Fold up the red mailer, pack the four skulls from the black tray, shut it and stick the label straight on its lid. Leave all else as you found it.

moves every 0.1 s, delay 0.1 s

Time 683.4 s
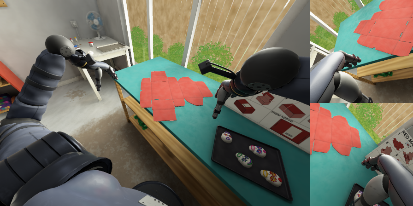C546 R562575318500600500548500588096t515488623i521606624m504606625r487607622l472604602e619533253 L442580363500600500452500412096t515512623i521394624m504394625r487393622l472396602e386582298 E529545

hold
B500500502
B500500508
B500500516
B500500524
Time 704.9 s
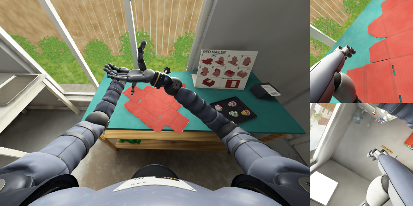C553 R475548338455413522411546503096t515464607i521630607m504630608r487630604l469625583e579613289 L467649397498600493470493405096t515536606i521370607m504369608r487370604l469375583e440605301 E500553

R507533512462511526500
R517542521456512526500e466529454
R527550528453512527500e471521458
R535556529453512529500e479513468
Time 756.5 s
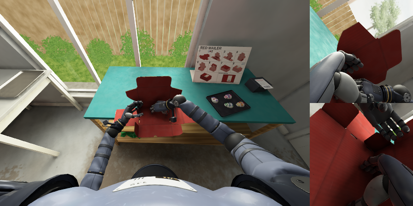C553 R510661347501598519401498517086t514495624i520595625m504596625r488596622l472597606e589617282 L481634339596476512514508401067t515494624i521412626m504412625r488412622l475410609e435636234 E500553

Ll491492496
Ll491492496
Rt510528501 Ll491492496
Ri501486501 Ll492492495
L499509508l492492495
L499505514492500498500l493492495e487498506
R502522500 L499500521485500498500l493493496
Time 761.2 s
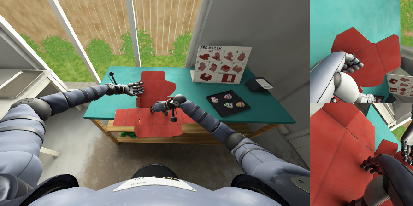C553 R511661347501598518401498517084t515496624i521596626m504596625r488596622l472597606e590617282 L479630386596498529512412455067t515494624i521412626m504412625r488412622l473410609e397579299 E500553

hold
Rt507527501
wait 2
Ri500491500 Le500506498
Le499513494
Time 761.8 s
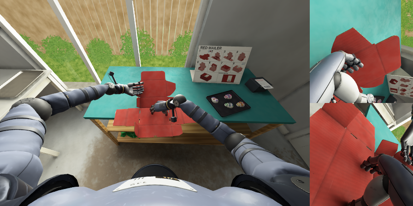C553 R511661347501598518401498517084t515496624i521595626m504596625r488596622l472597606e590617282 L479630386596498529512411455067t515494624i521412626m504412625r488412622l473410609e397579299 E500553

Rt507527501 L500503503e500516493
Ri500492501 Le501517492
Le502519491
Rt507527501 Le503521491
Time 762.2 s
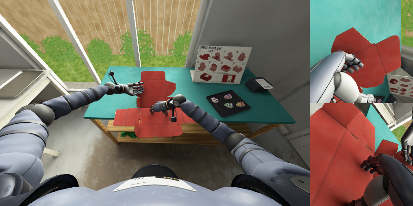C553 R511661347501598518401498517085t515495624i521595625m504596625r488596622l472597606e590617282 L479630386596498529512411455067t515494624i521412626m504412625r488412622l473410609e397585296 E500553

Ri500492502 Le505522491
Le506522490
Rt507526501 Le508523490
Le510523490
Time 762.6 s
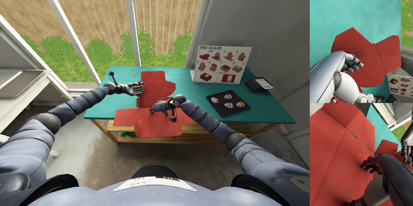C553 R510661347501598518401498517085t515496624i521595625m504596625r488596622l472597606e590617282 L479630386596498529512411455067t515494624i521412626m504412625r488412622l473410609e399595292 E500553

Le513523490
Le515524490
Le517524490
L500503504e520523491
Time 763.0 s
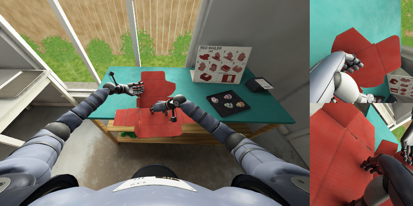C553 R511661347501598518401498517085t515496624i521595626m504596625r488596622l472597606e590617282 L479630386596498529512411455067t515494624i521412626m504412625r488412622l473410609e405605288 E500553

Le522522491
Le525521492
Rt507525502 L500503504e527520493
Le525515494
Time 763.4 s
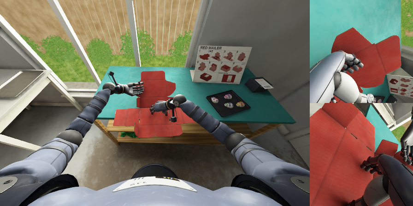C553 R511661347501598518401498517085t515496624i521595626m504596625r488596622l472597606e590617282 L479630386596498529512411455067t515494624i521412626m504412625r488412622l473410609e414615284 E500553

hold
Ri501493501 L499503504
Rt507525501 L499503504
hold
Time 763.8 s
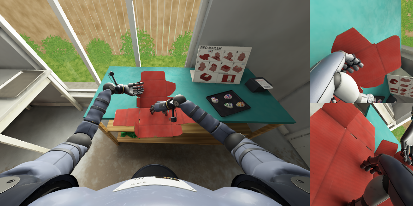C553 R510661347501598518401498517085t515496624i521595626m504596625r488596622l472597606e589617282 L479630386596498529512411455067t515494624i521412626m504412625r488412622l473410609e421619283 E500553

hold
Rt507526501i500494500 L495486499511500500500
L490473492522501502500t500501500i500499500m500499500r500499500l500499500
R502519499 L490482479526502506500
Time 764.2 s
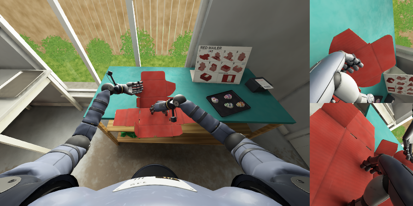C553 R510661347501598518401498517085t515496624i521595626m504596625r488596622l472597606e589617282 L478627385596496529512415449067t515494624i521412626m504412625r488412622l473410609e419619280 E500553

R501515499 L494497469527504510500t500502500i500498500m500498500r500498500l500498499
R501509499 L497506462527505512500r500498500
R501502499 L498508458527505513500t500503500i500498500m500498500r500497500l500498499
R499500499i500495501 L498509456527505513500t500502500
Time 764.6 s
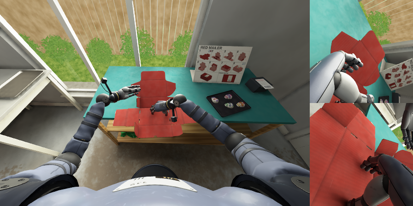C553 R511661346502598517401499517077t516502625i521592625m504596625r488596622l472597606e590616281 L475623368598500522519449416071t515496624i521410626m504410625r488410622l473408608e413625263 E500553

R499500500t505514500i500502501 L498508455527505513500t500503500i500498500m500498500r500498500l500499500
R505500500t502505500i500505500 L498508454527505513500i500498500m500498500
R513501501499500501500t500497500i500505499 L498508454527506513500t500502500i500497500m500497500r500498500l500498499e496502455
R523501502498499501500t498491500 L499508454527506513500r500498500e510506453
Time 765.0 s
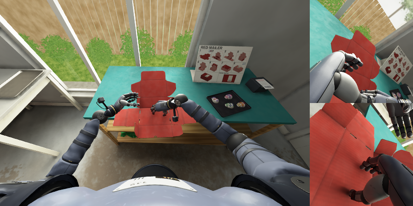C553 R513660345501599517401498517060t521519626i521593626m504596625r488596622l472597606e592616280 L475627348598513517518492402076t515499624i521408626m504408625r488408622l472407608e407626243 E500553

R531501504497498501500t497487500 L500508454527506513500t500503500i500497500m500497500r500497500l500497499e523508451
R534501504497498500500t497486499i500501500 L500508454527505513500e531508452
R532501504497498500500t496487499 L501509454527505513500m500498500r500498500l499495498
R523500503497499500500t497490499 L506510457525505515500
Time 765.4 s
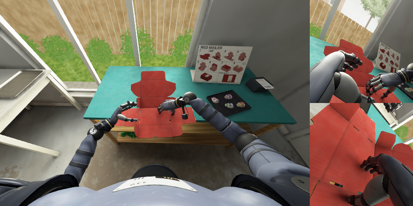C553 R526660347500599512401498514075t518506625i521596625m504596625r488596622l472597606e598613279 L474631327595527518508535407082t515502624i521405626m504405625r488405622l473405607e414629221 E500553

R513500502 L513512460523504518500
R505504500 L522515463521502521500
R501507500 L529516466519500523500e520491467
R500509500 L531517467519499523500e509487469
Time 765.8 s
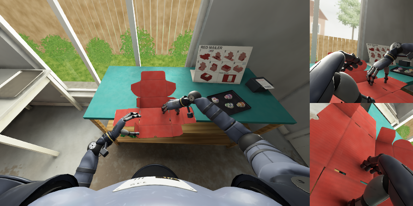C553 R531661347500599510401498514083t516498625i521596625m504596625r488596622l472597606e601611278 L481637310584546527489564424083t515502624i521405626m504404625r488404622l472403606e426628204 E500553

R501513500 L531519468518499523500e502485472
R501517500t499501500 L529524473517499522500e505488478
R502521499t499502500 L527529482515500520500e506494487
Rt499503500 L524540495511500516500e507503501
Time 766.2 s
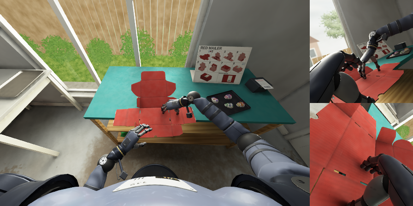C553 R531662349500599511401498514085t515495624i521595625m504596625r488596622l472597606e600612280 L493647298565562544466575443083t515502624i521405626m504404625r488404622l472403606e429622193 E500553

R503522500t500505501 L520549507509500512500e509511513
Ri500501500 L518545518506500508500e509516524
Rt500506501i500502500 L516535525504500506500e512517527
L513521529e510515527
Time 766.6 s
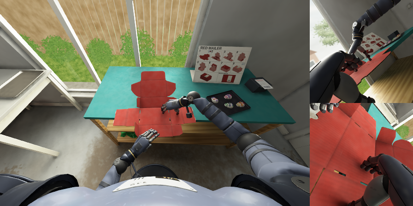C553 R530662349500599511401498514085t515495624i521595625m504596625r488596622l472597606e600612280 L502666302554566552454575452083t515502624i521405626m504404625r488404622l472403606e434626198 E500553

Rt500507501 L512508529e505513526
Rt500507501i500502500 L509501527e499510523
Rt500508501i500502500 L506498524
L503498515
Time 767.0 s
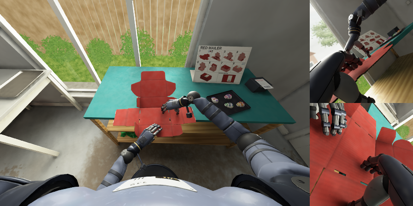C553 R530661349500599511401498514085t515495624i521595625m504596625r488596622l472597606e600612280 L506668313553566553453575453083t515502624i521405626m504404625r488404622l472403606e437632210 E500553

Rt500508502i500502500
Rt500509502 L500501503
Ri500502500
Rt500509501
Rt499510501
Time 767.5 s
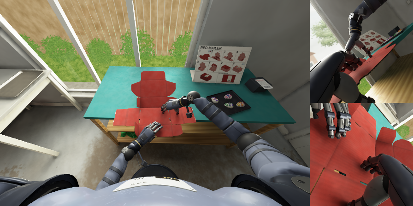C553 R531661349500599511401499514084t515496624i521595625m504596625r488596622l472597606e600612280 L506668315553566553453575453083t515502624i521405626m504404625r488404622l472403606e436632213 E500553

L501501503
L501501502
Rt499511501
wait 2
L501499504497501502500
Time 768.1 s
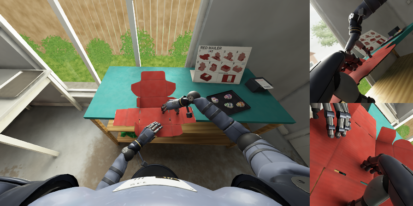C553 R531661349500599511401499514084t515496624i521596625m504596625r488596622l472597606e600612280 L507668315553566553453575453083t515502624i521405626m504404625r488404622l472403606e436632212 E500553

Rt499511502 L501496504495502504500
Rt499511502 L500495503495503506500e457497525
L499494503495503505500e459494529
Rt499512501 L502489504497503503500e485498513
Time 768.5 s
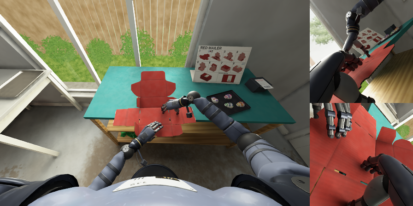C553 R531661349500599511401499514084t515497624i521596625m504596625r488596622l472597606e600612280 L507666315550572548447569451083t515502624i521405626m504404625r488404622l472403606e424632219 E500553

R502522500 L502490504497503503500e520504488
L499495503495503505500e533505480
Rt499513501i499501500 L498496503494503506500
R501522500499499501500 L499491507493502508500
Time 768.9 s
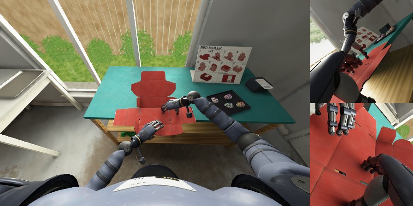C553 R531661349501599511401499514084t515497624i521597625m504596625r488596622l472597606e600612280 L507662314548577542441564450084t516503624i521405626m504404625r488404622l472403606e427632218 E500553

L499483514488501512500e534508507
L497477520485498516500t498498500e531509524
Ri501500500 L496476525485493517500e523509537
L496479528486487514500t497497501e518507541
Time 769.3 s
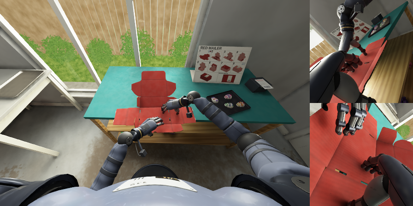C553 R531661349501599511401499514084t515498624i520597625m504596625r488596622l472597606e600612280 L506656317534589529432545442085t517504624i521405626m504404625r488404622l472403606e439635221 E500553

Rm500499500 L496485529489480509500t496497501e516504535
Ri502499500 L498491529492475506500e516502528
L500495528494473504500t496496500e517500526
Rt499513501i502498500 L502498527494472503500t498495500e517499526
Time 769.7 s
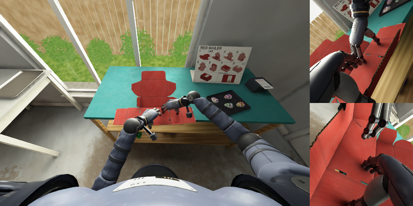C553 R531661349501599511401499514084t515497624i520597625m504596625r488596622l472597606e600612280 L503649327513597520447524418085t515504624i521405626m504404625r488404622l472403606e447637235 E500553

Rt499513502i502498501 L506502524494472502500e517498527
L508509519496476502500t501495501e511498523
Ri502498501 L508517511498486501500e500499515
Rt499514501 L506524506499494501500t502494501e490500509
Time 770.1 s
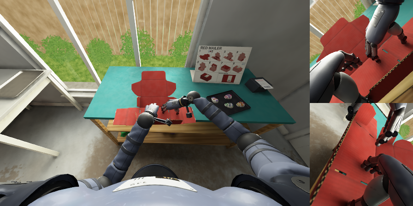C553 R531661349501599511401499514084t515497624i521597625m504596625r488596622l472597606e600612280 L504649336503599516484516403084t512504624i521405626m504404625r488404622l472403606e453636246 E500553

Ri502497501 L505527504t502494501e485500508
L504526502t502494501e483499507
L503524500t503496501e482499507
L502522500e484499507
